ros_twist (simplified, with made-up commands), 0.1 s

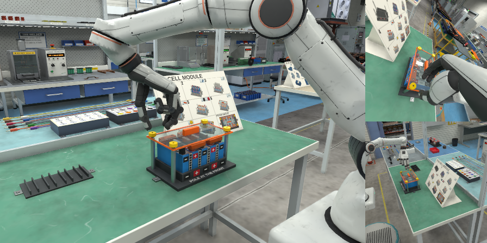R 594 219 181, 0 0 -100, -23 -97 0, 38, tips 21 37 177, 34 96 178, 9 96 178, -14 57 94, -31 56 84. Base. Camera -107 625 438, 78 -56 -30, -58 -81 1

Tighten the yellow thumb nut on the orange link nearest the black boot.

twist: {linear: {x: 0.020, y: 0.011, z: 0.008}, angular: {x: 0.09, y: 0.00, z: 0.70}}
gripper: {position: 0.039}
thumb: {thumb_x: 0.000, thumb_y: 0.000, thumb_z: 0.000}
index: {index_x: 0.000, index_y: 0.000, index_z: 0.000}
middle: {middle_x: 0.000, middle_y: 0.000, middle_z: 0.000}
ring: {ring_x: 0.000, ring_y: 0.000, ring_z: 0.000}
little: {little_x: 0.000, little_y: 0.000, little_z: 0.000}
cmd_vel: {linear: {x: 0.000, y: 0.000}, angular: {z: 0.00}}
